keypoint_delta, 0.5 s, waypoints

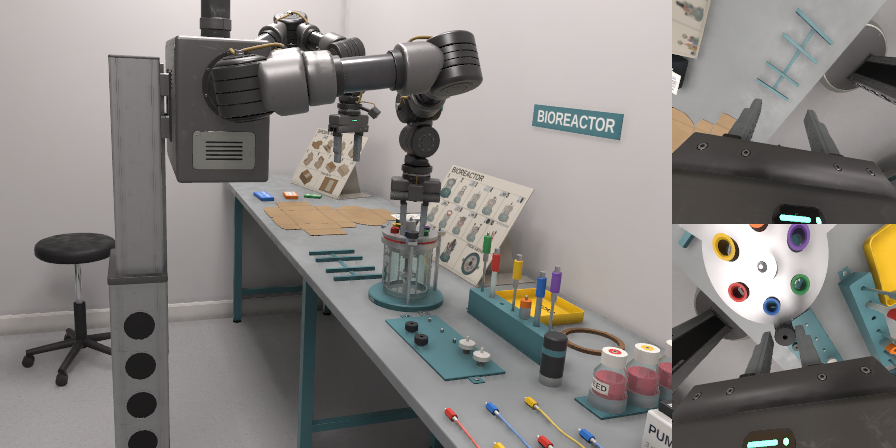R 193 356 1420, 0 100 0, 100 0 -9, 32. L 43 245 1784, 0 100 0, -76 0 -65, 60. Base. Camera 552, 1 24 97, 100 -5 0

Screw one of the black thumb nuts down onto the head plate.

R501500500531500448469500552 L500500500 B500500500
